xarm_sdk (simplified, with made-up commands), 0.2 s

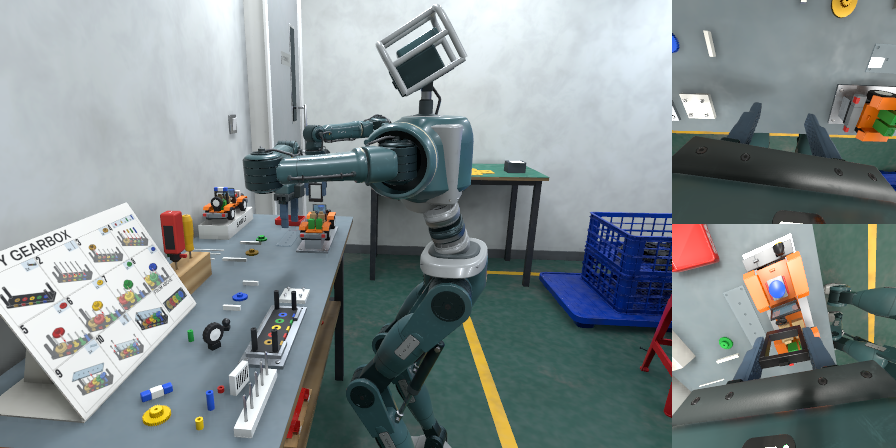R 446 -180 976, -1 -1 -100, -99 -15 1, 51. L 403 108 948, 0 -1 -100, 7 -100 1, 61. Base. Camera -194 1233 1298, 36 -89 -27, -93 -37 -1
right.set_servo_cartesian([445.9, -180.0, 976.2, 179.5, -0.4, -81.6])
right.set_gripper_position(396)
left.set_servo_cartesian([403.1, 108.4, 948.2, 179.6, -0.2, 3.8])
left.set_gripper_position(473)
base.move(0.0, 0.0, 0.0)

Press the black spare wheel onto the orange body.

right.set_servo_cartesian([428.1, -138.7, 973.2, 179.5, -0.5, -76.6])
right.set_gripper_position(320)
left.set_servo_cartesian([396.7, 162.5, 941.2, 179.9, -0.2, 1.4])
base.move(0.0, -0.2, 0.0)
